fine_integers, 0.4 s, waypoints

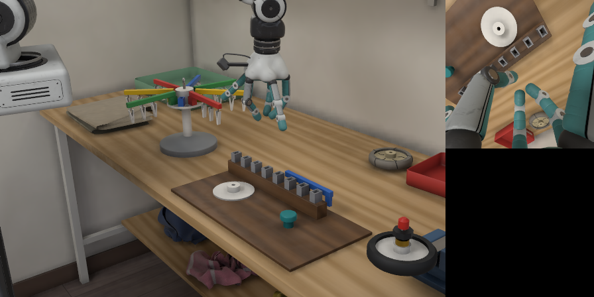R 595 -102 968, -2 8 -100, 97 23 -1, 19, tips 0 -18 147, 113 -37 129, 10 14 146, -10 14 146, -113 -37 129. Base. Camera 73 -1281 1387, 31 88 -36, 94 -35 -5
59543,-10202,96824,-19095,-24050,-739,1941,0,-1829,14670,11284,-3665,12919,1013,1425,14622,-1020,1403,14618,-11276,-3678,12923,0,0,0

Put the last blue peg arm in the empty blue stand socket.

62817,-23166,89225,-18903,-23846,-1164,1926,0,-1825,14672,11280,-3672,12937,985,1377,14624,-976,1435,14625,-11274,-3685,12942,-3,-5,0
